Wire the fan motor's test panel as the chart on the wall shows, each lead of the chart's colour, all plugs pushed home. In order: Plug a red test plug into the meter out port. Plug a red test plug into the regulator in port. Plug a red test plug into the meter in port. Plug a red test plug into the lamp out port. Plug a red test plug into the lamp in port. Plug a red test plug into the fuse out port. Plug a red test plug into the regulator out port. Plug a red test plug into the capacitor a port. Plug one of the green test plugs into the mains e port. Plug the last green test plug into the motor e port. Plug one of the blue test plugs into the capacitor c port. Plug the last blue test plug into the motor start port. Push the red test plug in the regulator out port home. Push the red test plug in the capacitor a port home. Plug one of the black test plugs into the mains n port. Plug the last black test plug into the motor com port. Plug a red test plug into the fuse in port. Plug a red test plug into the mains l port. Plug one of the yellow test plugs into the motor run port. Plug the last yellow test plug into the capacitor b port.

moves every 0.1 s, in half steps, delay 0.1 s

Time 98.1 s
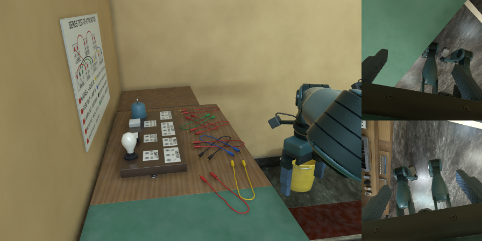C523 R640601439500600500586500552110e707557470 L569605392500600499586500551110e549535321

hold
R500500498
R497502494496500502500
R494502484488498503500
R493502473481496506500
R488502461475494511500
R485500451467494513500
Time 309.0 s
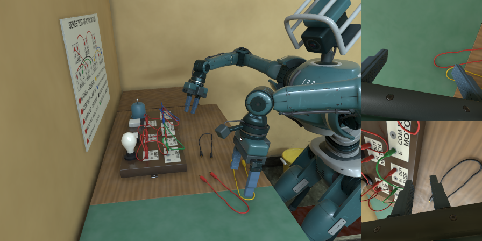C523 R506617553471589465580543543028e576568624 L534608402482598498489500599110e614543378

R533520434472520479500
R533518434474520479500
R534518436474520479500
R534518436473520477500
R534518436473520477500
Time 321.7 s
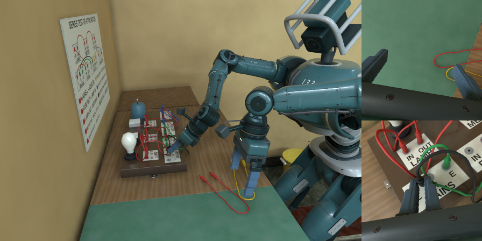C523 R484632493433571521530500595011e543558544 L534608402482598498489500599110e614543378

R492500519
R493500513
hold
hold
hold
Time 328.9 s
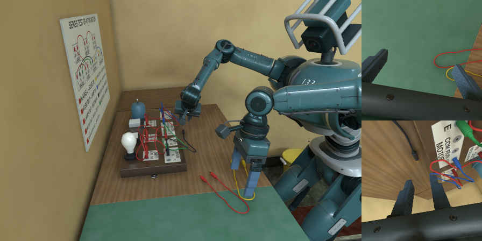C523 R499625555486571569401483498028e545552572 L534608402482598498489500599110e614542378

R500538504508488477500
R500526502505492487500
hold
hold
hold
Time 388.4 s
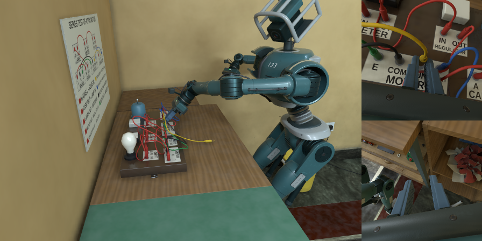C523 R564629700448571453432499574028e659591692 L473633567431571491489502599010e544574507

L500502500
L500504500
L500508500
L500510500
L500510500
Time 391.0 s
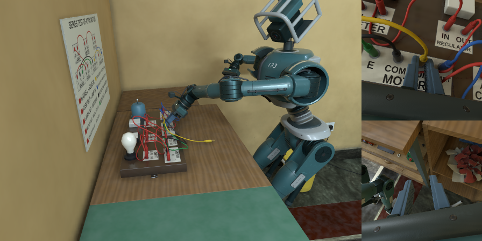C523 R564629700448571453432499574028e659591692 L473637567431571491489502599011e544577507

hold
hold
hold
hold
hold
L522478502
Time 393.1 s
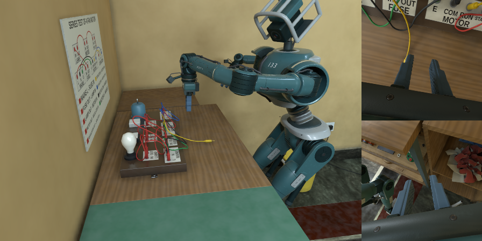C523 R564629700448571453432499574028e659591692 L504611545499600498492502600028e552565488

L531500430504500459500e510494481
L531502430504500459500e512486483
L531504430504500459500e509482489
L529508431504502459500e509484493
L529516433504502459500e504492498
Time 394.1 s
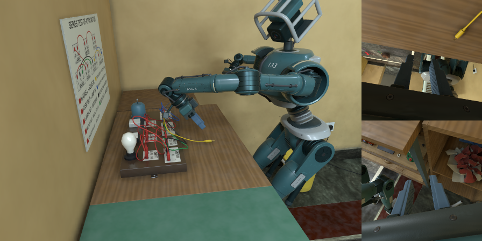C523 R564629700448571453432499574028e659591692 L518618513563578504493500600028e553564485

hold
hold
hold
hold
L500500500500500498500
L500502500
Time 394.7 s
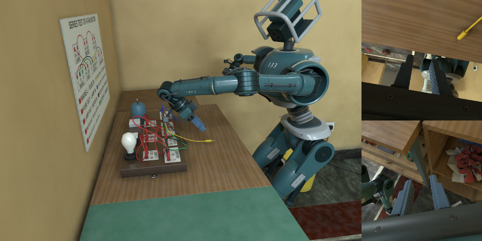C523 R564629700448571453432499574028e659591692 L518620513564577504493500600028e553565486

hold
hold
hold
B500498500
B500492500
L500500502 B500484500
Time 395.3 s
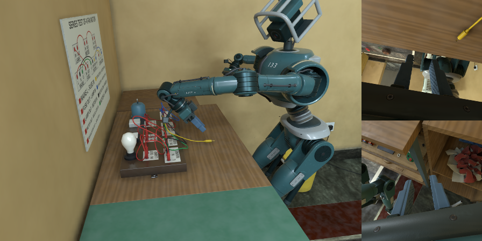C523 R564629700448571453432499574028e659591692 L518620513565576504493500600028e552565486

B500477500
B500471500
B500468500
B500467501
B500469501
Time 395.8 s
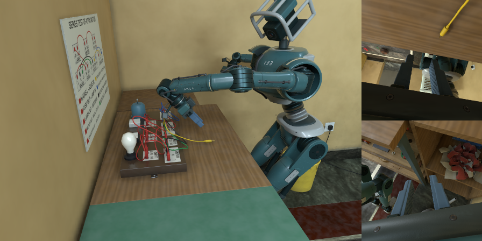C523 R562629714448571453432499574028e658591704 L516620527565576504493500600028e551565498

B500473500
B500479500
B500487500
hold
hold
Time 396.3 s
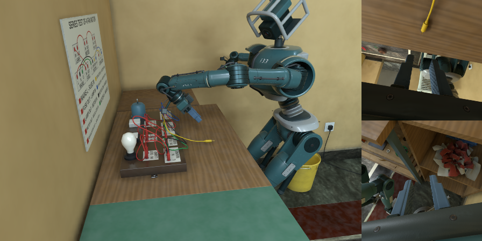C523 R561629725448571453432500574028e656591717 L515620538565576504493500600028e550565511

L500506498 B500500500
L500528500
L500552500
L502562498
L500554498500500502500
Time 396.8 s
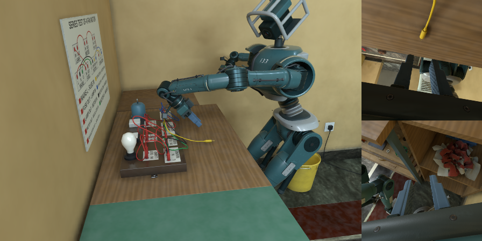C523 R561629725448571453432499574028e656591717 L515627538565576504493500600028e549568511

L500530500
L500510500
hold
L500500500
L502502500
L518518500500504500500
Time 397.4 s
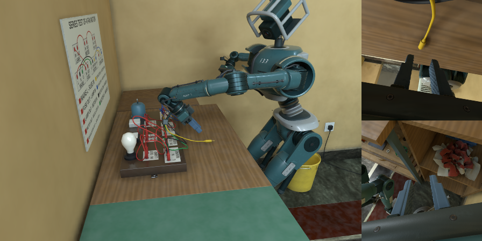C523 R561629725448571453432499574028e656591717 L515633538564577504493500600028e549572511

L534534500500506500500e510502479
L540542502500508500500
L536540502500508500500
L526538501500506500500
L516536498
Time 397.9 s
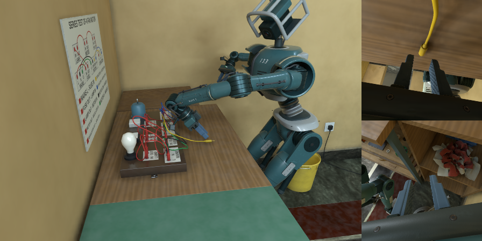C523 R561629725448571453432499574028e656591717 L524641538564577500499500600028e551573506

L510530499
L506524499
L502512500
hold
hold
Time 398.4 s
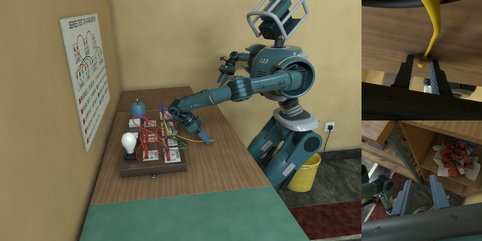C523 R561629725448571453432499574028e656591717 L526647538564577500500500600028e552576505

L500502500500500500472
hold
hold
hold
hold
hold
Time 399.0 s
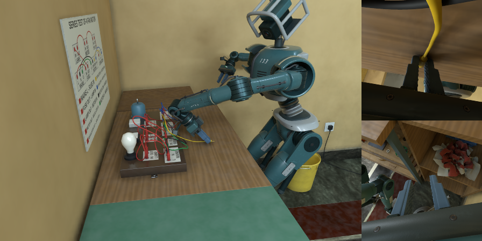C523 R561629725448571453432499574028e656591717 L525647538564577500500500600011e552576505

hold
hold
L497474506500500504500
L492450517499500512500e507460493
L477446535497500524500e506450499
L465462552496500535500e501458508
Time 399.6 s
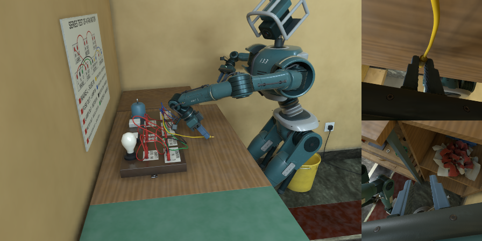C523 R561629725448571453432499574028e656591717 L524641540559580499500501600011e552573505

L458474561496498539500e497464514
L456478563496498541500e496464519
L456482565496498541500e494468523
L454486565496498541500e493474525
L454486565498498540500e493474527
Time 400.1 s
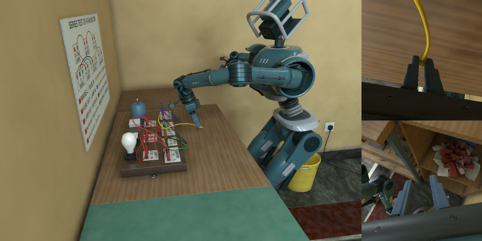C523 R561629725448571453432499574028e656591717 L513635556528596496498505600011e552563509

L454486565498498542500e493472529
L454486565498498542500e492472535
L454486565498498540500
L456486565498498540500
L454486563498498540500
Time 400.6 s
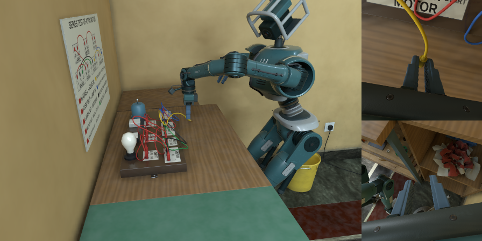C523 R561629725448571453432499574028e656591717 L501631573492599494494506600011e549556517

L454486563498498540500
L454486565498498540500
L456486565498498542500e492480559
L456486563500498542500e494482561
L454486563500500542500
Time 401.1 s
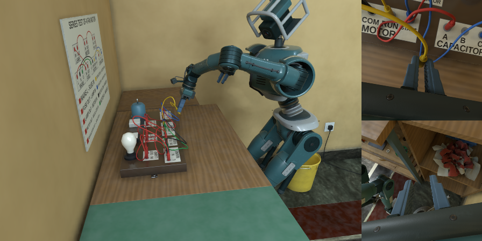C523 R561629725448571453432499574028e656591717 L489627590457590492490505599011e547552531

L454488565500500542500
L454490565500498540500
L456496561500498540500
L467510548499500532500
L481524530500500522500
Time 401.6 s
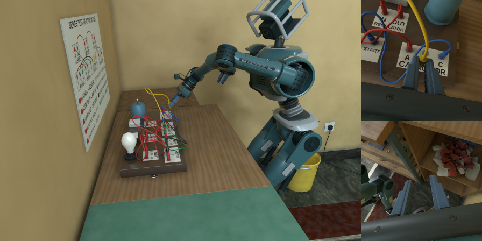C523 R561629725448571453432499574028e656591717 L478625606428569491489501599011e545553548

L491520513501500512500
L496510502
hold
hold
hold
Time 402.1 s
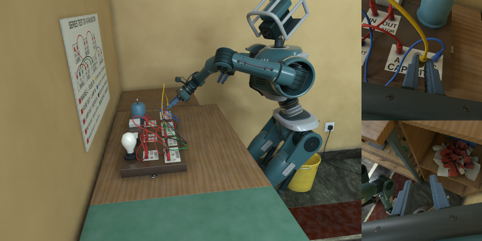C523 R561629725448571453432499574028e656591717 L476629609423563492489500599011e544557553

hold
hold
hold
L500508500
L500516498
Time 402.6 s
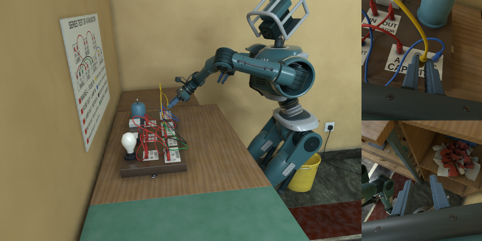C523 R561629725448571453432499574028e656591717 L476629609423563492489500599011e544557553

L494518497e494522497
L485514495e491528493
L475508493e491530489
L471504491e493524493
L471500491
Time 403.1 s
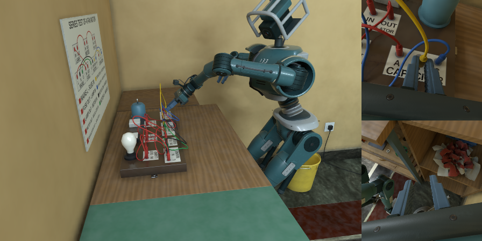C523 R561629725448571453432499574028e656591717 L472632607423564491489500599011e542562551

L477498494
L487498495
L496500498
hold
hold
hold
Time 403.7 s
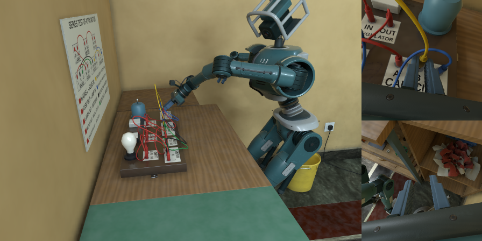C523 R561629725448571453432499574028e656591717 L468632606423563492489500599011e542564551

L500502502
L500506502
L500508502
L500508500
L500508500
L500510500
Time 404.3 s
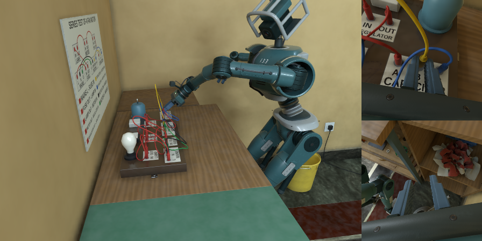C523 R561629725448571453432499574028e656591717 L468634606423563492489500599011e542565551

hold
hold
hold
L500516500
L500526500
L500532500
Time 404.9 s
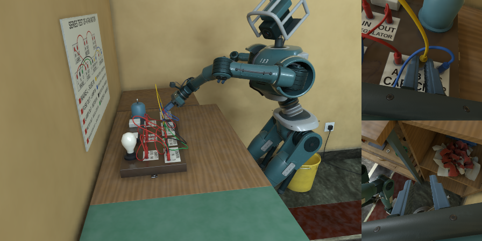C523 R561629725448571453432499574028e656591717 L468635606423563492489500599011e542566551

L500534500
L498536500
L500530500
hold
L500528500
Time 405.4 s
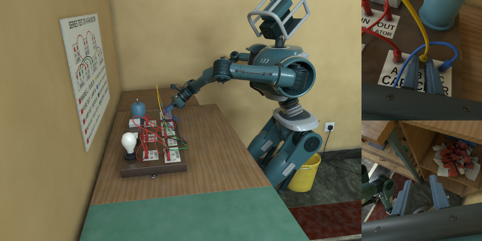C523 R561629725448571453432499574028e656591717 L468637607421561491489500599011e541568552

L500518500e497516492
L500508500e497514490
L500502500e499506490
L500498500e499502494
L500496500500500498500
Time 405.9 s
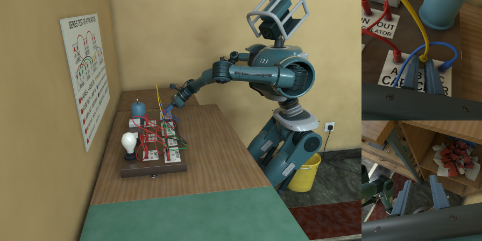C523 R561629725448571453432499574028e656591717 L468637607423563491489500599011e541570550

hold
hold
hold
L500496500500500500517
hold
L502500500
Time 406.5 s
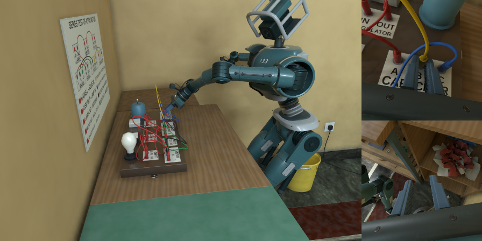C523 R561629725448571453432499574028e656591717 L468636607423563491489500599015e541570550

hold
hold
hold
hold
L524482502
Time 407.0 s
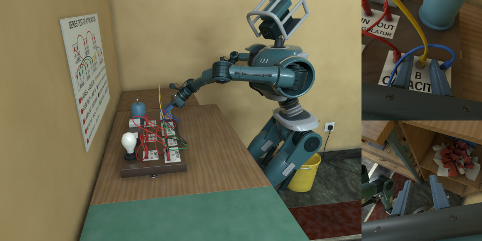C523 R561629725448571453432499574028e656591717 L468636607423563491489500599028e541570550

L549460505
L567444509e509448485
L573442510e511446489
L579442510e513446489
L585444509500500500522e513452493
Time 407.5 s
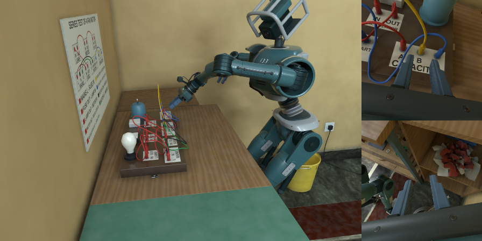C523 R561629725448571453432499574028e656591717 L481627608423563492489500599028e542561547

L587450509e514456497
L587456509e514460503
L579462510
L569468509
L543480506
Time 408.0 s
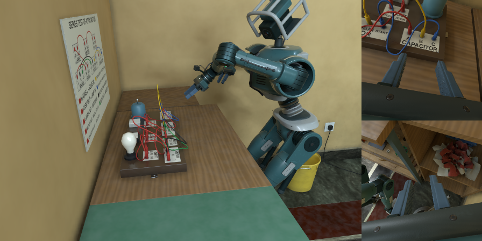C523 R561629725448571453432499574028e656591717 L502614610423563492489500599050e546550546

hold
hold
hold
hold
hold
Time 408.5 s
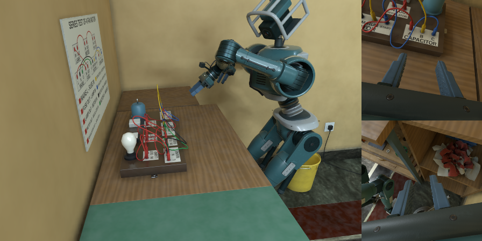C523 R561629725448571453432499574028e656591717 L507612611423563492489500599050e547548546

hold
hold
hold
hold
hold
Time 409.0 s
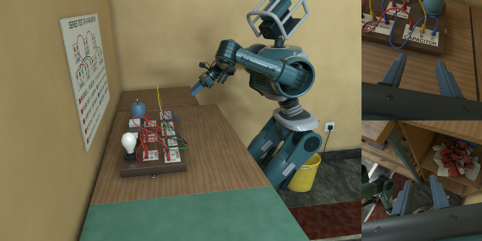C523 R561629725448571453432499574028e656591717 L507612611423563492489500599050e547548546

done
